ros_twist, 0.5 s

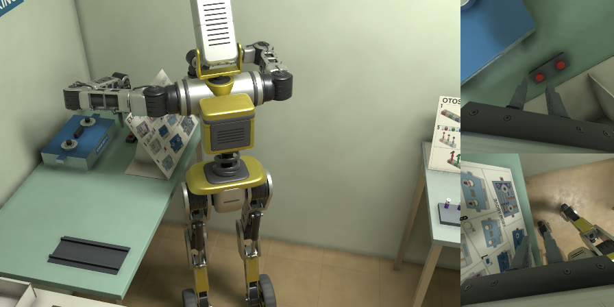R 301 40 1021, 0 0 -100, -40 -92 0, 26. L 409 340 911, 1 1 -100, 31 -95 0, 32. Base. Camera -1438 293 2105, 78 -17 -61, -23 -97 -1

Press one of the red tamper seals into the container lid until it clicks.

right_twist: {linear: {x: 0.000, y: 0.000, z: 0.000}, angular: {x: 0.00, y: 0.00, z: 0.00}}
right_gripper: {position: 0.026}
left_twist: {linear: {x: -0.005, y: -0.014, z: -0.023}, angular: {x: -0.01, y: 0.00, z: 0.01}}
left_gripper: {position: 0.032}
cmd_vel: {linear: {x: 0.000, y: 0.000}, angular: {z: 0.000}}
